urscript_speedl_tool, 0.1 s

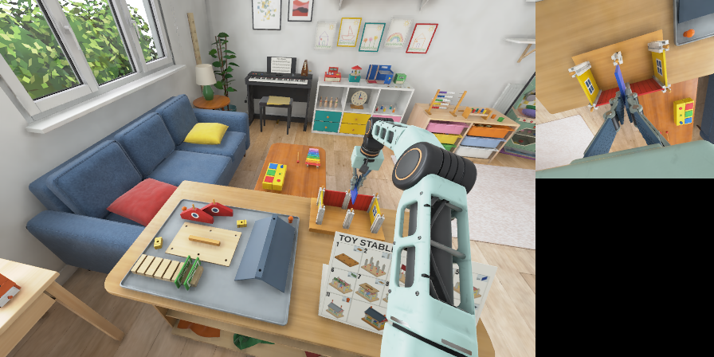R 364 587 670, 2 99 13, -98 0 20, 5. Base. Camera 810, 0 63 77, 100 0 0

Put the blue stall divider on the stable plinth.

speedl(in_tool([-0.002, 0.000, 0.025, 0.00, 0.00, 0.00]), a=5)
rq_move(255)
set_base([0.000, 0.000, 0.00])
